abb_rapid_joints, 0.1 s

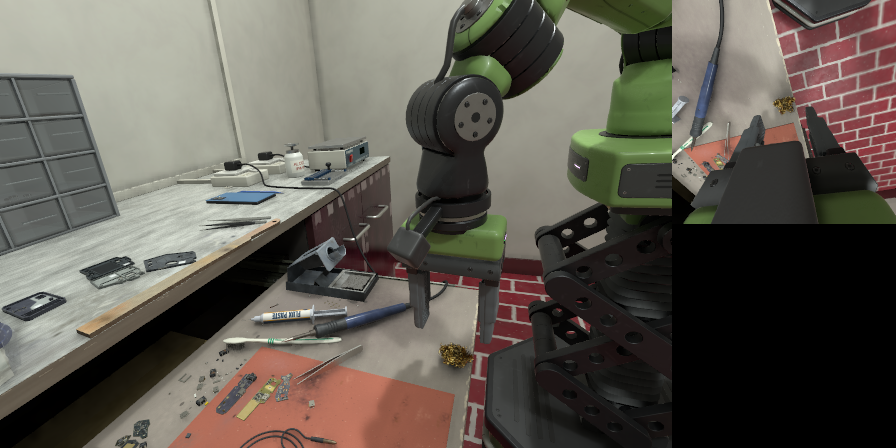R joints -51 71 22 65 31 44 132, 295 424 67, 0 -5 -100, -100 9 0, 60. Torso joints 142. Camera 255 766 309, 43 -84 -33, -90 -42 -11
MoveAbsJ [-51.2,70.8,22.0,65.2,31.1,43.6,132.5], vmax, fine, tool0;
g_MoveTo 60.0;
Set_torso [142.1];

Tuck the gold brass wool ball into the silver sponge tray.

MoveAbsJ [-51.3,71.5,21.9,64.8,30.9,43.4,132.3], vmax, fine, tool0;
